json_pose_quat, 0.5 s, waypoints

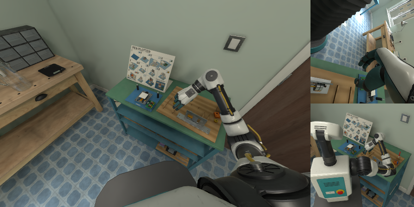R 430 -266 165, 30 18 -94, -41 91 5, 34, tips 15 23 124, 24 72 125, 6 72 125, -10 40 66, -22 39 59. Base. Head -15 48. Camera 81 -24 655, 62 -17 -76, -26 -97 1
{"arm": {"position": [0.430, -0.266, 0.165], "rotation": [0.169, -0.200, 0.963, 0.059], "gripper": 0.034, "thumb": [0.015, 0.023, 0.124], "index": [0.024, 0.072, 0.125], "middle": [0.006, 0.072, 0.125], "ring": [-0.010, 0.040, 0.066], "little": [-0.022, 0.039, 0.059]}, "base": [0.000, 0.000, 0.000], "head": [-0.260, 0.837]}

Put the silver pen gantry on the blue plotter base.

{"arm": {"position": [0.429, -0.267, 0.165], "rotation": [0.169, -0.200, 0.963, 0.060], "ring": [-0.010, 0.040, 0.067]}, "base": [-0.049, -0.085, 0.104]}
